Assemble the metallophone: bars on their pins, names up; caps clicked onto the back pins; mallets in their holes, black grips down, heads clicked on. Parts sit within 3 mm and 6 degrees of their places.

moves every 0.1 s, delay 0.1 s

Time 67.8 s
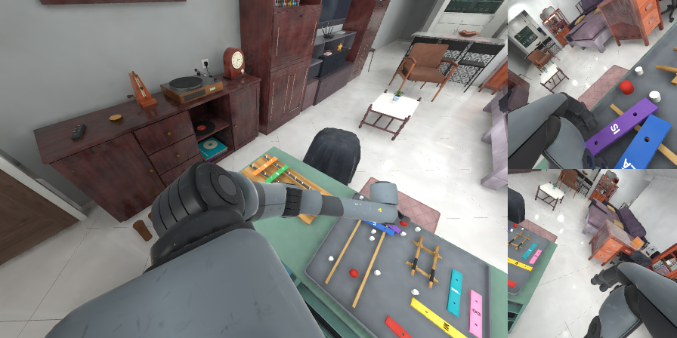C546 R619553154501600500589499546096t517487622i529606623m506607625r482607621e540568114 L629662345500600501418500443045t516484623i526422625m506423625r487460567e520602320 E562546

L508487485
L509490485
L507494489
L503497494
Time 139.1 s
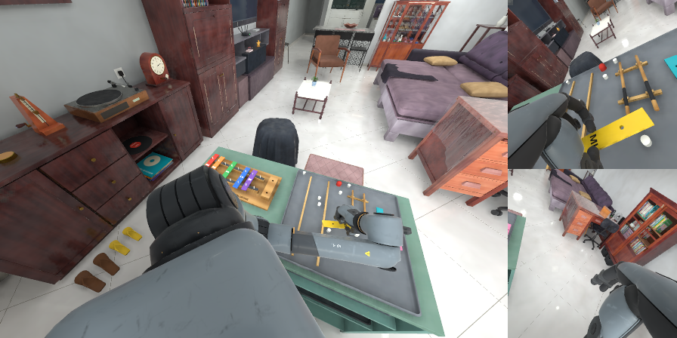C546 R619553154501600500589499546096t517487622i529606623m506607625r482607621e540568114 L580654329501600498513498401010t517473608i525437609m506455563r486457557e492622305 E562546

L454498529499487501500e468504504
L454498529499487501500e469503502
L453498528500487501500e469501501
L454498528500488500500e470500500
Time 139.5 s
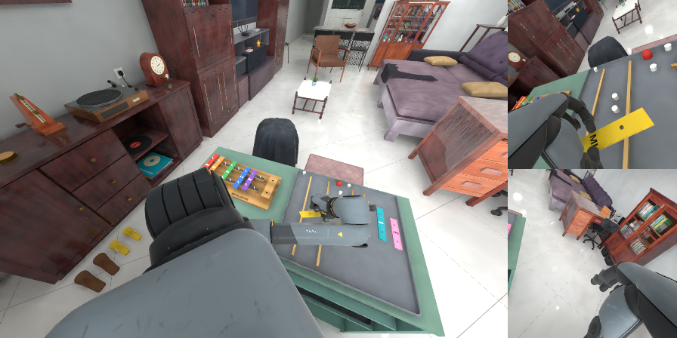C546 R619553154501600500589499546096t517487622i529606623m506607625r482607621e540568114 L562654340501600498530497405010t517473608i525437609m506455563r486457557e481623306 E562546

L454498528500488500500e471499500
L454498528500487501500
L454498528500487501500
L454498528500487500500
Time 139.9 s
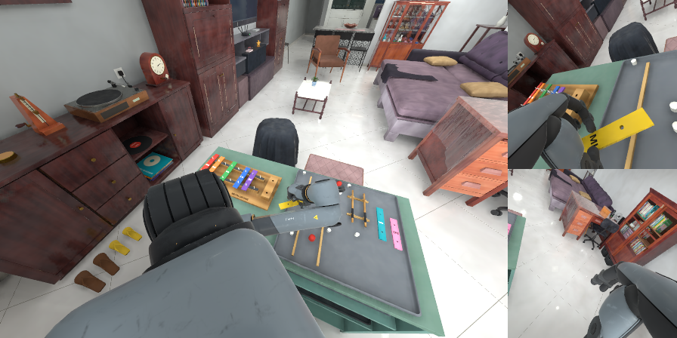C546 R619553154501600500589499546096t517487622i529606623m506607625r482607621e541568114 L540653354502600497550497413010t517473608i525437609m506455563r486457557e466623306 E562546

L453498528500488500500
L454498528499488501500e479495501
L454498528499487501500e481495502
L454498528500487500500e483495500
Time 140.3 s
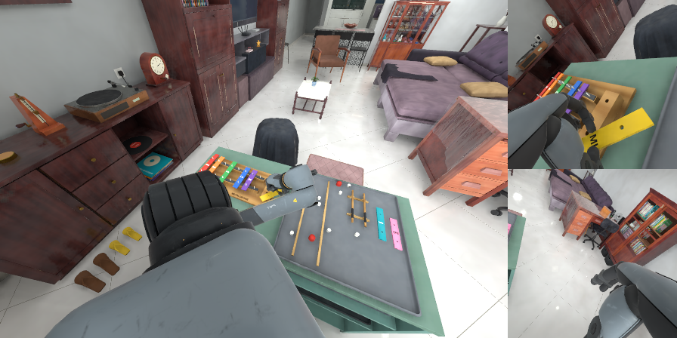C546 R619553154501600500589499546096t517487622i529606623m506607625r482607621e541569114 L519652367503600497565496424010t517473608i525437609m506455563r486457557e457621305 E562546

L454498528500487500500e485495500
L454497528500488501500e487495502
L454497527500488501500e489495503
L454498527500487500500e490495504
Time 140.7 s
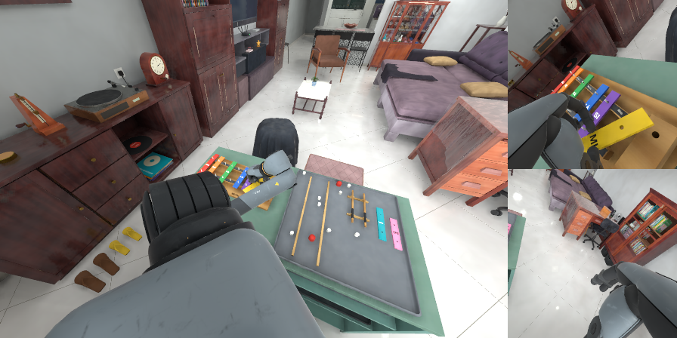C546 R619553154501600500589499546096t517487622i529606623m506607625r482607621e540568114 L502651378503600497577495436010t517473608i525437609m506455563r486457557e452619305 E562546

L454498528500487500500e491494506
L454498528500488501500
L454498528500488501500
L454497528500488500500
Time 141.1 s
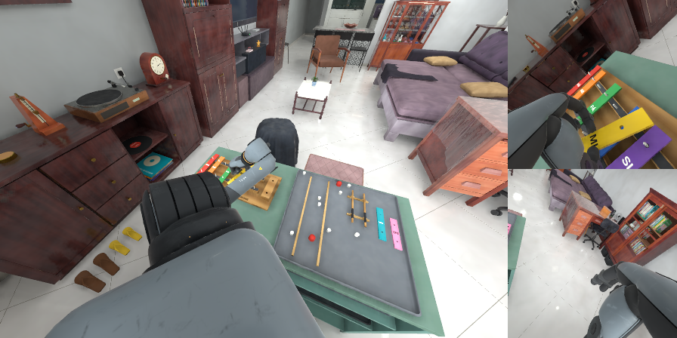C546 R619553154501600500589499546096t517487622i529606623m506607625r482607621e541569114 L479650392504600496589495454010t517473608i525437609m506455563r486457557e448616309 E562546

L456498526500488500500
L460499524500489501500e496491515
L467504520500491500500e496492513
L475508515500493500500
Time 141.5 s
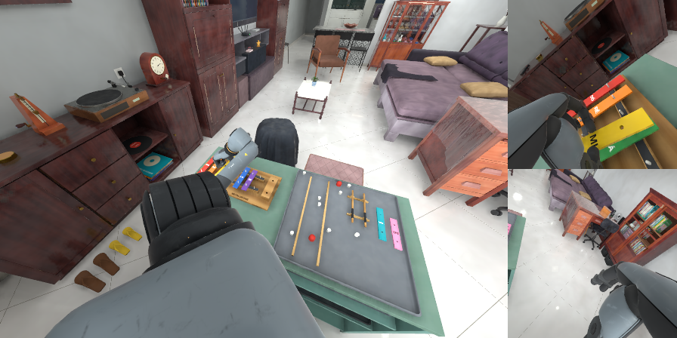C546 R619553154501600500589499546096t517487622i529606623m506607625r482607621e540569114 L462650402504600496595495469010t517473608i525437609m506455563r486457557e447614314 E562546

L486511508
L495510503501499501500t502494498i499507497
L500506500
L501502499
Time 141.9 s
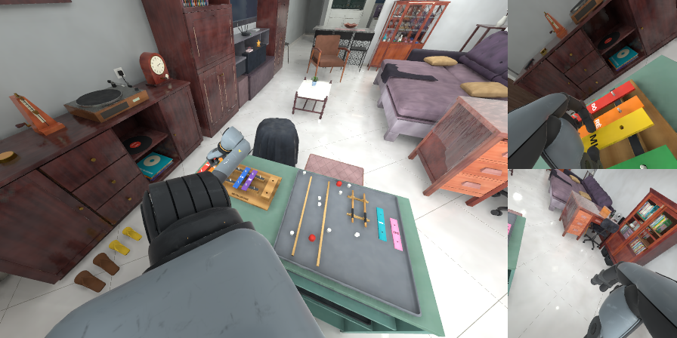C546 R619553154501600500589499546096t517487622i529606623m506607625r482607621e541568114 L455654406505600496597495475010t517473608i525437609m506455563r486457557e447612316 E562546

hold
hold
L500501500501501501500
L500502500502501501500
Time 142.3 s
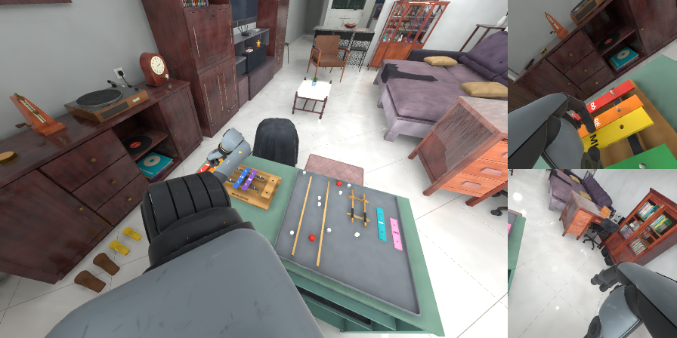C546 R619553154501600500589499546096t517487622i529606623m506607625r482607621e541568114 L455654406504600497597495475010t517473608i525437609m506455563r486457557e447613316 E562546

L500503500502501501500
L500504500502501501500
L500504500
L500505500
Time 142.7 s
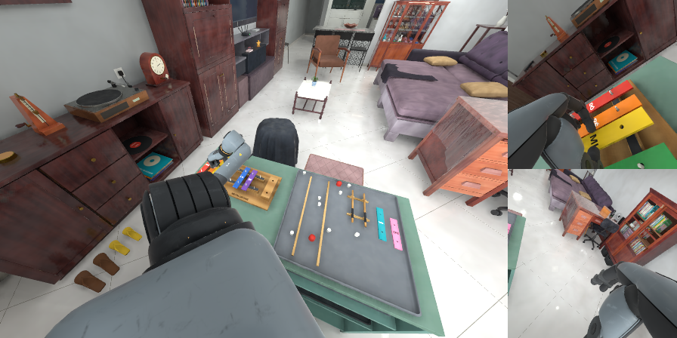C546 R619553154501600500589499546096t517487622i529606623m506607625r482607621e541568114 L455656407503600500596497473010t517473608i525437609m506455563r486457557e446613314 E562546

L500506500
L500508500
L500508500
L500506499
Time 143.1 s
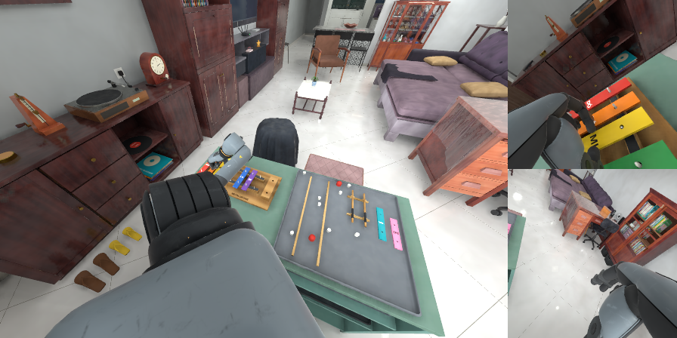C546 R619553154501600500589499546096t517487622i529606623m506607625r482607621e541568114 L455659407503600500596497473010t517473608i525437609m506455563r486457557e447614314 E562546

L500503499
hold
hold
L500500500t501495498i500505497
Lt500498499i500502499
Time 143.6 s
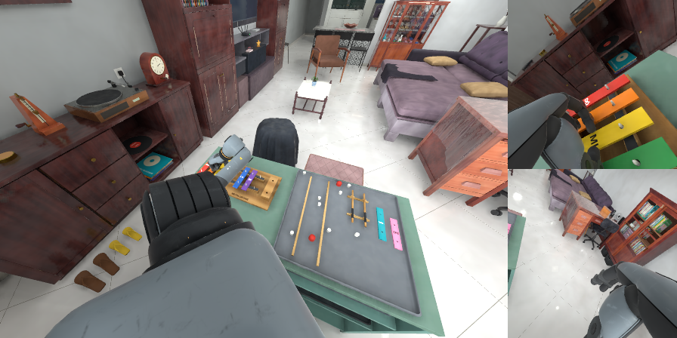C546 R619553154501600500589499546096t517487622i529606623m506607625r482607621e541568114 L455660406503600500596497473010t517473608i525437609m506455563r486457557e447614314 E562546

Lt500501500i500499500
Lt500502500
Lt500503500i500497500
Li500495500m500501504r500502504
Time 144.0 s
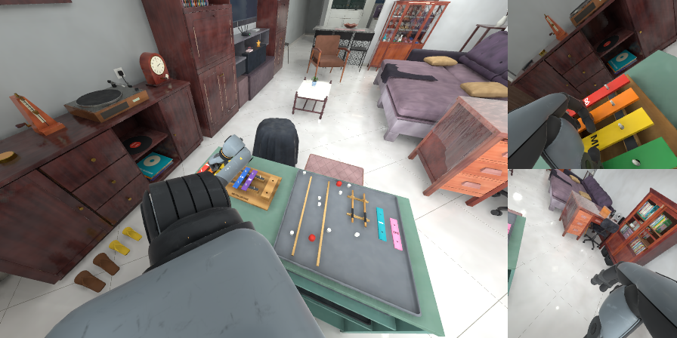C546 R619553154501600500589499546096t517487622i529606623m506607625r482607621e541568114 L455660406503600500596497473012t517474608i525436609m506455563r486457557e447614314 E562546

Lt500501500i500497500m500500506r500502506
Lm500500506r500502507
Lt500499500m500500506r500501505
Lm500501505r500501504
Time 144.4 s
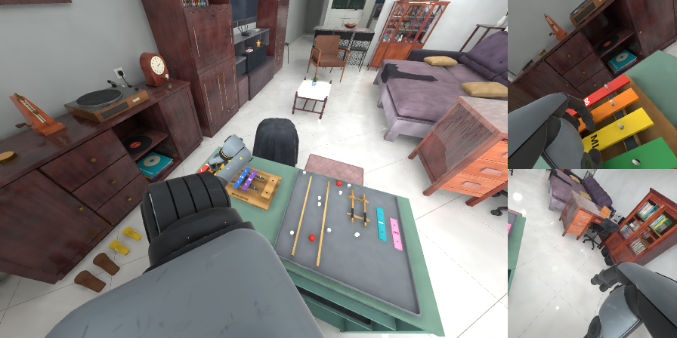C546 R619553154501600500589499546096t517487622i529606623m506607625r482607621e541568114 L455660406503600500596497473015t517476608i526433609m506456571r487460564e447614314 E562546

Lm500501504
L500495500
L500488500m500500501
L499481500
